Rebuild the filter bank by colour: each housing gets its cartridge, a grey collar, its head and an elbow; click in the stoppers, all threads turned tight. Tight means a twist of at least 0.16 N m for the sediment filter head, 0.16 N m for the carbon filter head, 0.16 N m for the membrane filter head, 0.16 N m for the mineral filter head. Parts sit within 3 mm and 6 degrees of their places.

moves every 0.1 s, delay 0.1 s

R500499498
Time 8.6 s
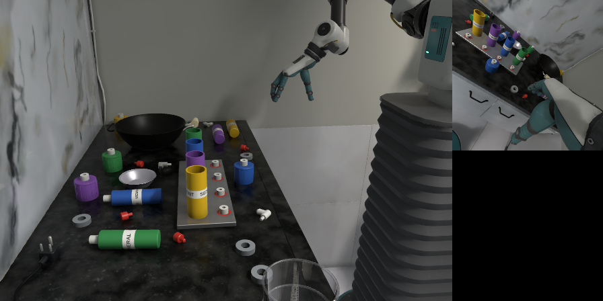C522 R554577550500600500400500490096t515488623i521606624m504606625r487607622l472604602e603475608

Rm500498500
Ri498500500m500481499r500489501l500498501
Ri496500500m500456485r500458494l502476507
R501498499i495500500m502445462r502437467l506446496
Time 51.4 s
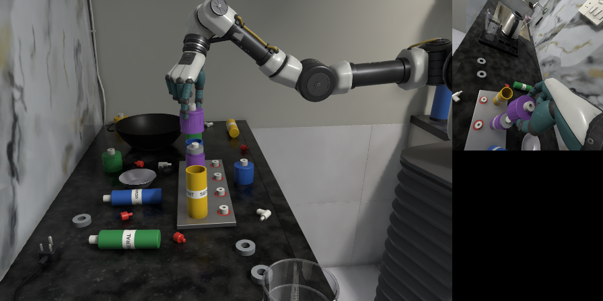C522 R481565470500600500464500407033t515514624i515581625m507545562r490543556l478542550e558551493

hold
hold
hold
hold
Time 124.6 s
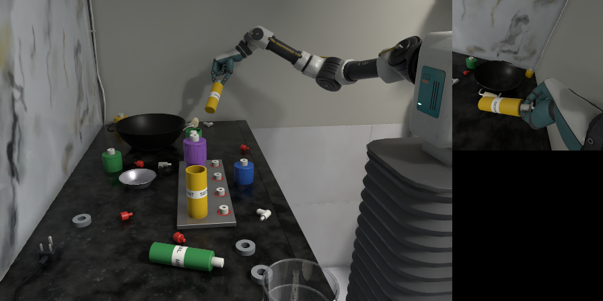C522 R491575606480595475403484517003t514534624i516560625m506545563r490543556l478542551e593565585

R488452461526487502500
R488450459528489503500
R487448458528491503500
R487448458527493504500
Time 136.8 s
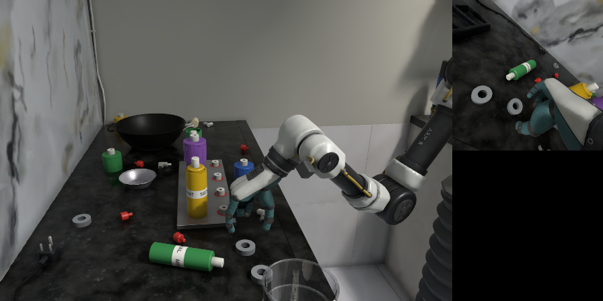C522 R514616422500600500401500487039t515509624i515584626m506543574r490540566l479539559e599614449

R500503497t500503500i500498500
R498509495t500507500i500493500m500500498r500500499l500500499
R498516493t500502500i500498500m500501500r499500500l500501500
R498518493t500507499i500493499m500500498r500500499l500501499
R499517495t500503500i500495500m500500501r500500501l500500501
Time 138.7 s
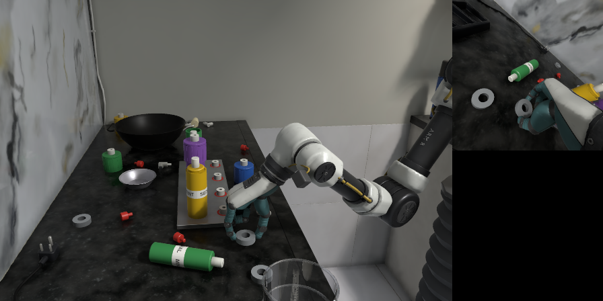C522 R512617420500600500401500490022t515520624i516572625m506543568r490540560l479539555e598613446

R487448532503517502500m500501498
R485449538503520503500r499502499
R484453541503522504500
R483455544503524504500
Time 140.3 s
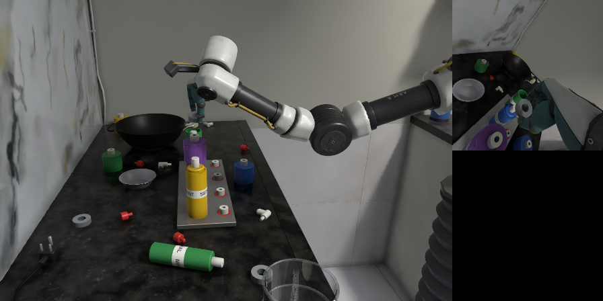C522 R480575492493597522466477591023t515520624i515572625m506545563r490543556l478542551e562574462

R500514504
Rt501510498i502489498
R502500499501500501500t500506499i501493499
Rm500499501r500500501l501499501
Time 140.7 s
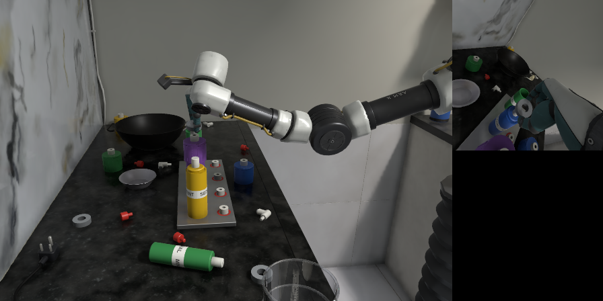C522 R479582496494597523472476593023t515520624i515572626m506545563r490543556l478542551e562575462

hold
hold
R502501499500499501500
R502503498
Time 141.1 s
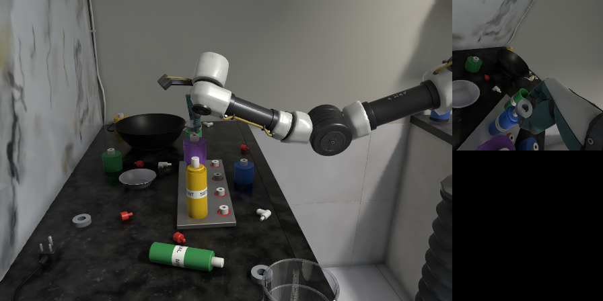C522 R479582496493597524472475593023t515520624i515572626m506544564r490543557l478541552e562575462

R502504498500499501500
R502503499
R502502501
R501501502
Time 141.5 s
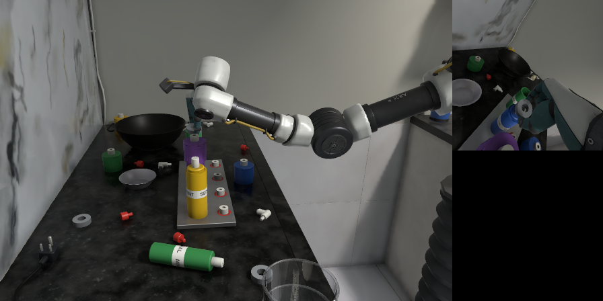C522 R479584495492597524471475592023t515520624i515572626m506544564r490543557l478541552e563577463

R501500503
R501500504499500500500
R501499504494500499500
R500500504489500497500
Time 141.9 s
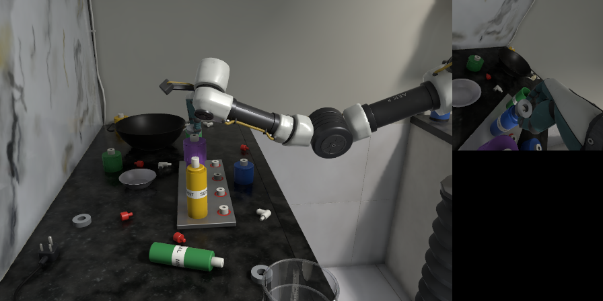C522 R479585496492597523471476593023t515519624i515571626m506544564r490543557l478541552e564577464

R500500504486500496500t501509499m500500501r500500501l500500501
R501503503486500496500t501511498i501492498r499500500
R502504502490500497500t501509499i501493499r500500499
R502506500493500498500i501494499r500500499l501500499
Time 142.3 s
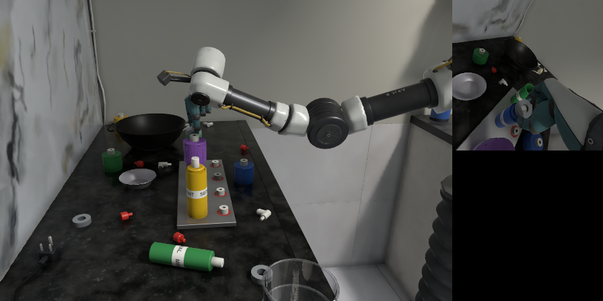C522 R478587497498600505470495595023t515519624i515571625m506544565r489542558l478541553e562572466

R502506499t501508499l501500500
R502505499r500500501
R502504500
R502502500
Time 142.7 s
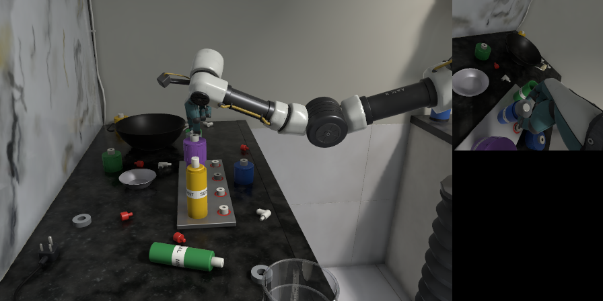C522 R478590497499600501470499596023t515520625i515572626m506544565r490542558l478541552e561571467

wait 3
Rt500504499i500496499
R501498499t499500500i500500501
Rt500498500i500502500
R502496499t500496500i500504500
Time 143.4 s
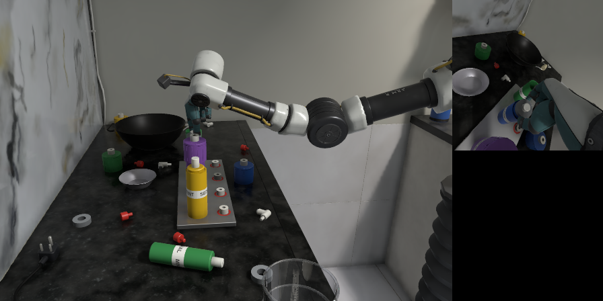C522 R478590497499600501470499596024t515519624i515573626m506544565r490542558l478541553e562572467

R502489498500499500500t500492500i500509499m500500502r500500502l500500502
R503481495500496500500t500495500i500507500m500499505
R505474485501488501500m500500506r500497504l501497503
R508472473503479501500m500500506r500498504l501498503
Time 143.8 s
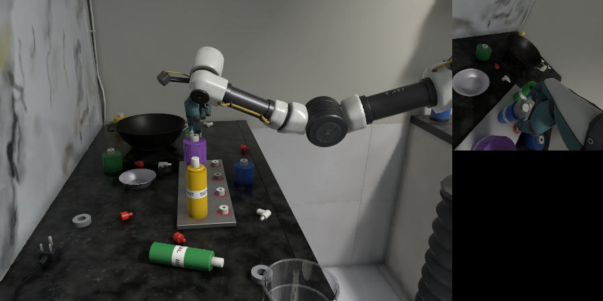C522 R478587496499600501468499595034t515513624i515581626m506544567r490542560l478541554e561571467

R510475463504471500500m500500504r500499505l500499504
R510480459504466500500t500506500i500495500m500500503r500500504l500500503
R510486457504464499500t500505500
R511490457503465500500t500505500i500495500m500500501
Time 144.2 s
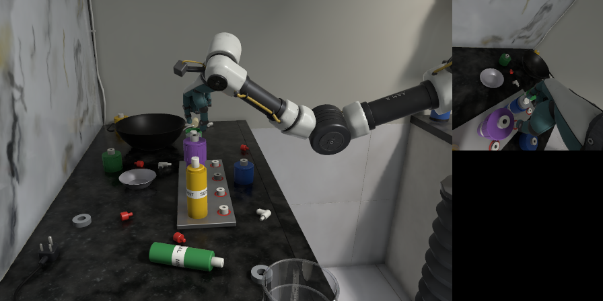C522 R481578484498600505437495578033t515514624i515580626m506544573r490540565l478539559e564577467

R511495457503465500500t500504500i500494500
R511497457504465500500t500504500
R510501456504464500500t501500500i500498500
R510503456503464500500t501505499i501494499m500500499r500500499
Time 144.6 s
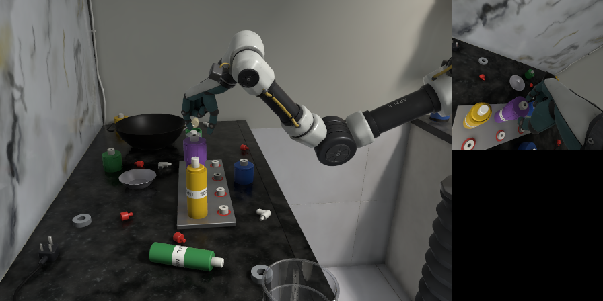C522 R485576467495599509408492538023t515520624i515573626m506544574r490540566l479539559e568584467

R511506457503465499500t500502500i500499500m499500500r500501500
R511508457504465499500r500500501
R511512457504465500500r500500501
R510514457503465500500
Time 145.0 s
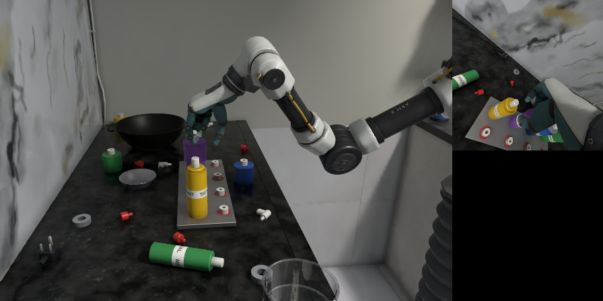C522 R489579450491599511401492490020t515522624i515571626m506544574r490540566l479539559e571589465

R511517457503464500500m501500500
R510519457503464500500
R510524458503465500500
R510527458503465500500
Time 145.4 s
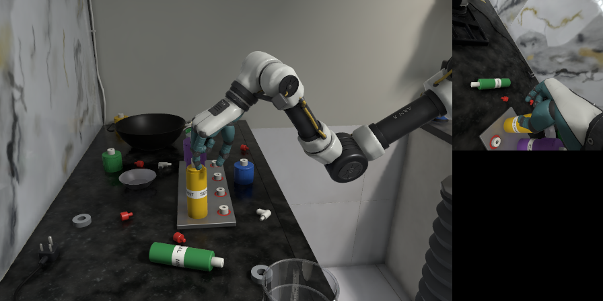C522 R493586433485598510418493444020t515522624i515571626m506544574r490540566l479539559e574593462

R511531458504465500500
R511535457504465500500
R510537462503469500500
R508535470502475500500
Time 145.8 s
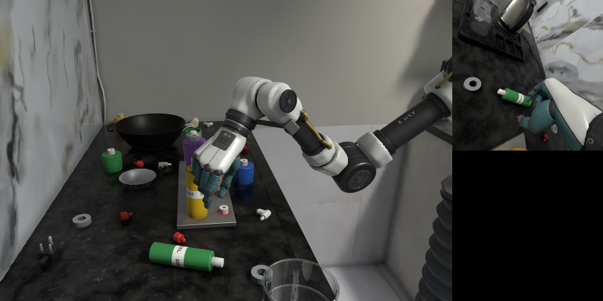C522 R497599416481598507453498412020t515522624i515571626m507544574r490540566l479539559e576597455

R505529482501484500500
R503520492501493500500
R502511498
hold
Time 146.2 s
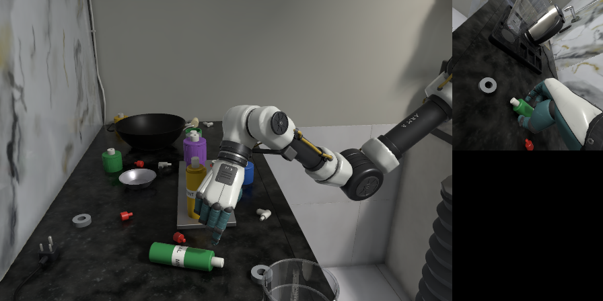C522 R499611407480598505477500403020t515522624i515571626m507544574r490540566l479539559e579599451

hold
hold
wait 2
R500497500
hold
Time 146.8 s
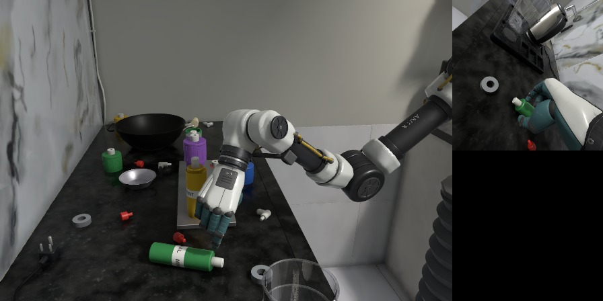C522 R499612407480598505477500403020t515522624i515571626m507544574r490540566l479539559e579599451

hold
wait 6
R502491500
R502485499
R501486492500499501500
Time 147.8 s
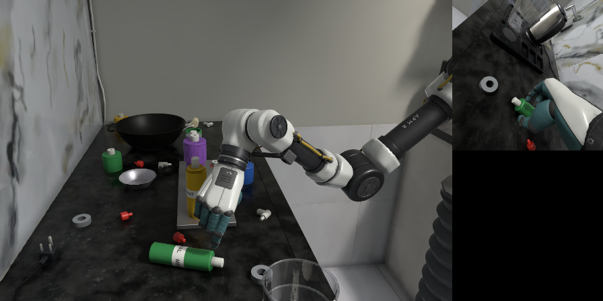C522 R499611407480598505476500403020t515522624i515571626m507544574r490540566l479539559e579599451

R500496486500498500500
R500506488500498500500
R501511494
R502509500
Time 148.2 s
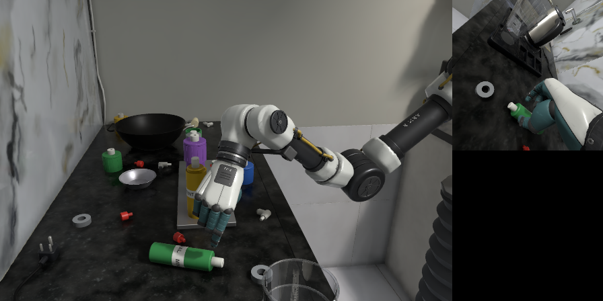C522 R498609404480598504478500402020t515522624i515571626m507544574r490540566l479539559e578597447

hold
hold
R501498499
hold
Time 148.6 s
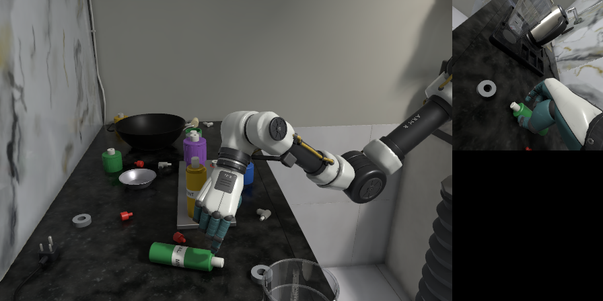C522 R499612404480598504479500402020t515522624i515571626m507544574r490540566l479539559e579598447

hold
hold
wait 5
R502500499501500504500t500503499i500496499
R504503498502500508500t500508499i500491498m500500498r500500498l500501499
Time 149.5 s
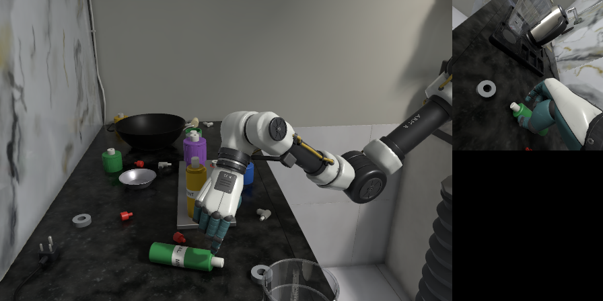C522 R498612404480598504478500402020t515522624i515571626m507544574r490540566l479539559e579598447

R506507497503500513500t500503499i500496499m499500500r500500499l501500500
R507509496504500517500t501506499i501494499m500500499r500500498l500500499
R508511496505500521500t500497501i500504501m500500501r500500501l500500501
R508512495506501523500l500500501
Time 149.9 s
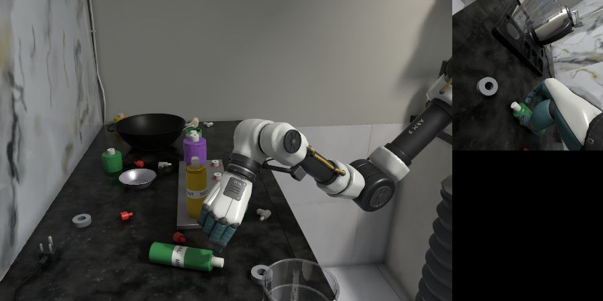C522 R499615403464593507478500402012t515527623i516565624m506544573r490540565l479539559e586604446

R507514496506501522500
R504514497505500519500t500505500i500496500
R499513499503500512500i500496500
R495511500502500507500t500506500i500495500
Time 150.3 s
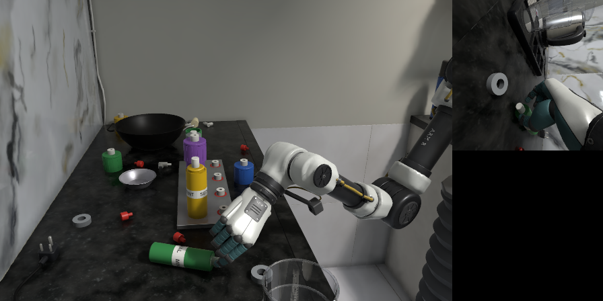C522 R500620402439578514478500402015t515526624i515568625m506544574r490540566l479539560e600614443

R496506501t500504500i500496500
R499502501t500504500i500495500
Rt500499500i500495500
Rt500506498i501494498
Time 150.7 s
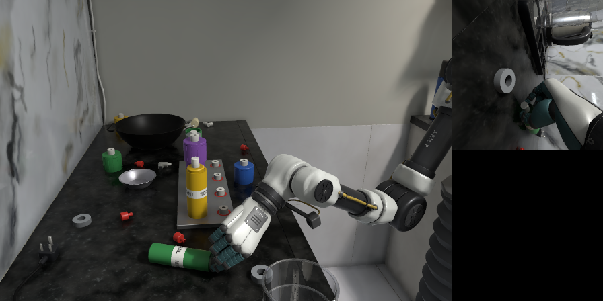C522 R498623402434574515478500402006t515532625i516563626m506544574r490540566l479539560e602615443

Rt502519493i503483493m500500497r500500497l500501498
Rt503529488i505476488l501500497
Rt502520493i503483493m500500497r500500497l501501497
Rt501517494i502486495m500500497r500500497l501501498
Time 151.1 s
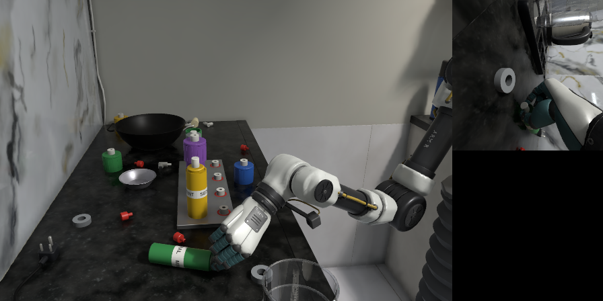C522 R499623402434574515478500402003t516533624i516560625m507544572r490540564l479539558e602615444

Rm500500497r500500497l501500498
Rm500500497r500500497l500500498
hold
R501496499m500500497r500501497l500500498
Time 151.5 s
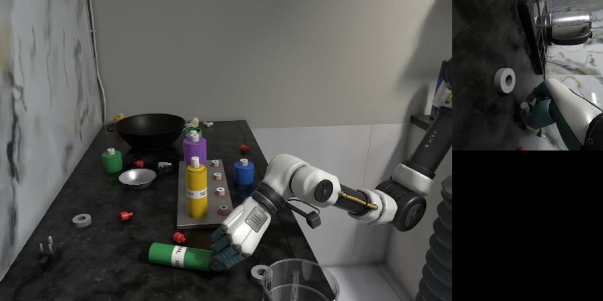C522 R499623402434574515478500402004t515533624i516560625m507544568r490540560l479540555e602615444

R501492499
R501489499m500500497r500501498l500501498
R501489500
R501492500m500501498r499501498
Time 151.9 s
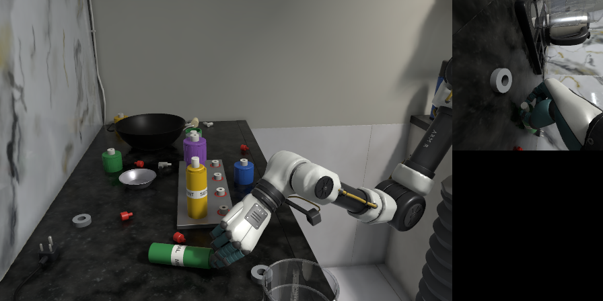C522 R498621402434574515478500402004t515533624i516560625m507544565r490541558l479541552e601614443

R501495500
Rt502520493i504481493m500501499r500501499l500501499
R502497499t502524491i504478491r500502499
Rt503527488i505474488
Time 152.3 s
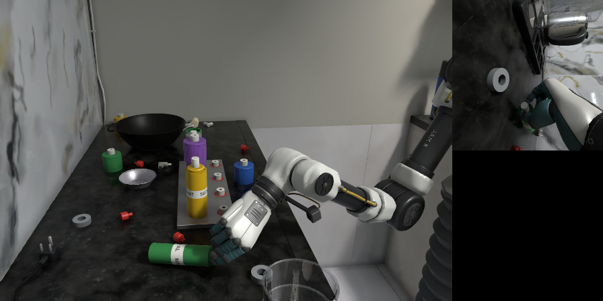C522 R498620402435574515478500402004t516534624i517560625m507545563r490542556l478542551e601614443

Rt503530486i504470485
R501498500t505533484i507468483
Rt505534483i507466482
Ri507466481
